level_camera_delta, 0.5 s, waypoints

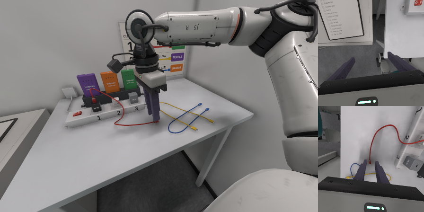R -20 247 310, 8 100 4, -49 0 87, 32. L -413 155 43, 0 100 0, 85 0 53, 128. Base. Head -32 34. Camera 290, 0 56 83, 100 0 0

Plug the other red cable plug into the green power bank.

R503532496496484509490 B500500500
